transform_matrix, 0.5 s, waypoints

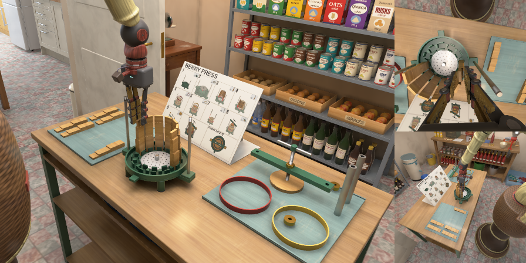R 544 169 194, 1 1 -100, -57 82 0, 19. Base. Camera 314 -773 678, 37 79 -48, 91 -40 4
matrix: -0.824 -0.567 0.009 0.544 -0.567 0.824 0.007 0.169 -0.012 0.001 -1.000 0.194; gripper: 0.019
base: 0.000 0.000 0.000

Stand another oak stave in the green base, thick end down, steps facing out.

matrix: -0.835 -0.550 0.021 0.534 -0.550 0.835 0.013 0.180 -0.025 0.000 -1.000 0.315; gripper: 0.043
